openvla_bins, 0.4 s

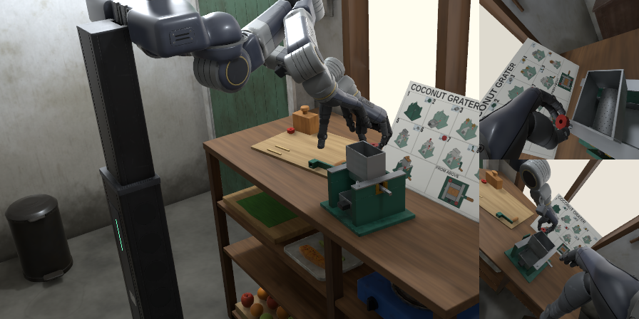R 231 -56 1411, 10 90 42, 76 -34 56, 96, tips 15 -12 123, 21 106 124, 4 106 125, -13 107 122, -28 104 102. L 373 -42 1680, 13 89 43, -95 -1 31, 21, tips 16 -28 124, 24 -64 125, 6 -63 125, -10 -43 56, -22 -42 51. Base. Camera 870, -10 -90 -42

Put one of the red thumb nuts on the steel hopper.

128 128 128 128 128 128 255 128 128 128 128 128 128 128 128 128 128 128 128 128 128 128 127 129 128 128 128 128 16 127 128 128 128 128 128 128 128 128 128 128 128 128 128 128 128 128 128
